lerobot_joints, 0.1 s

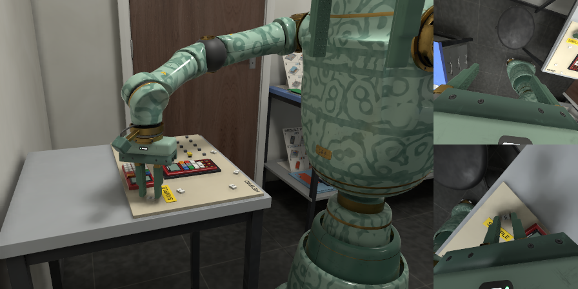R joints 90 0 -98 48 -119 93 -37, 595 -20 30, 0 0 -100, 85 -53 -1, 24. L joints -4 136 22 104 164 -99 56, 432 345 349, 0 0 -100, 0 -100 0, 110. Torso joints 281. Base. Camera 720 652 372, -36 -87 -33, -93 38 2
{"right_j1.pos": 89.9, "right_j2.pos": 0.0, "right_j3.pos": -97.9, "right_j4.pos": 47.7, "right_j5.pos": -119.4, "right_j6.pos": 92.6, "right_j7.pos": -36.9, "right_grip.pos": 22, "left_j1.pos": -4.0, "left_j2.pos": 136.0, "left_j3.pos": 21.9, "left_j4.pos": 104.1, "left_j5.pos": 164.1, "left_j6.pos": -98.6, "left_j7.pos": 55.9, "left_grip.pos": 100, "t1.pos": 280.8, "forward.pos": 0.0, "left.pos": 0.0, "turn_left.pos": 0.0}

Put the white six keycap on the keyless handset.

{"right_j1.pos": 89.3, "right_j2.pos": -0.4, "right_j3.pos": -97.9, "right_j4.pos": 46.7, "right_j5.pos": -119.5, "right_j6.pos": 92.0, "right_j7.pos": -37.1, "right_grip.pos": 22, "left_j1.pos": -4.0, "left_j2.pos": 136.0, "left_j3.pos": 21.9, "left_j4.pos": 104.1, "left_j5.pos": 164.1, "left_j6.pos": -98.6, "left_j7.pos": 55.9, "left_grip.pos": 100, "t1.pos": 280.8, "forward.pos": 0.0, "left.pos": 0.1, "turn_left.pos": 0.0}
